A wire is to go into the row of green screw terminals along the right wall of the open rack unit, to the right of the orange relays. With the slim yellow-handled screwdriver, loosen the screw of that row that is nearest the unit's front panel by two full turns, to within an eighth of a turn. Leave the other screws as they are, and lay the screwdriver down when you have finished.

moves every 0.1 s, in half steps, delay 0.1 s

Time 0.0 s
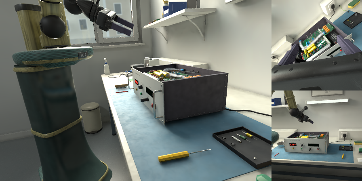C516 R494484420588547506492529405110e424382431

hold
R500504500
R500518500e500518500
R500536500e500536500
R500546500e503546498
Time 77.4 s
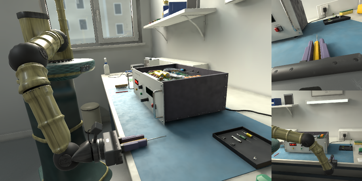C516 R499573363596502526526500404030e416503373

hold
hold
R499494498
R497488500500500500505
R492476499500500503500
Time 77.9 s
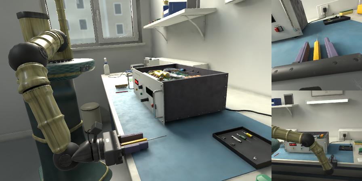C516 R499573362596502526526500404044e416502372

R486466498499500506511
R475452493498500511500
R464444491495500518517
R456440489493500525500
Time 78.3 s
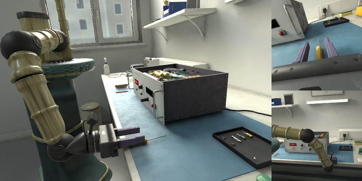C516 R496565362596507526526500403044e413492371

R453442489492500527511
R456448489494500526500
R461454490495498521500
R474468494496498515500
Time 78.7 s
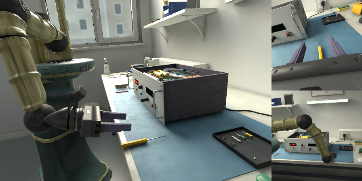C516 R486553359593526525525500403065e410467372

R485482496497500510500
R493492497
hold
R500498500
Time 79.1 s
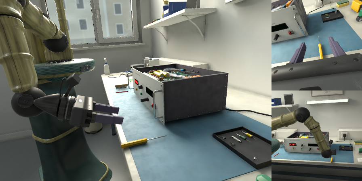C516 R482548358591534524526500403065e409458374

hold
hold
hold
hold
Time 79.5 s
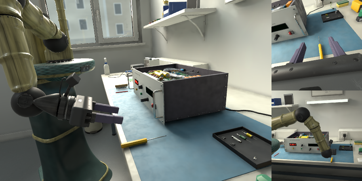C516 R482548358591534524526500403065e409458374

hold
hold
hold
